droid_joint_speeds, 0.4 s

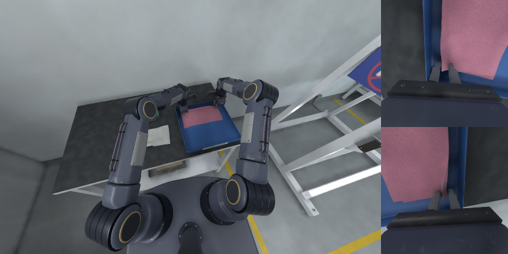R joints 13 61 4 57 -27 51 -94, 663 -308 783, 17 1 -98, 98 10 17, 20. L joints -22 78 6 47 -35 59 -43, 638 -56 784, 18 2 -98, -98 -10 -18, 20. Torso joints 472. Base. Camera 44 -13 1474, 55 -9 -83, -17 -99 0

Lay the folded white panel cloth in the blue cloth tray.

[-0.02, 0.09, 0.02, -0.22, 0.02, 0.13, -0.04, 0.81, 0.02, 0.09, 0.02, -0.24, 0.02, 0.12, -0.10, 0.81, 0.000, 0.000, 0.000, 0.000]
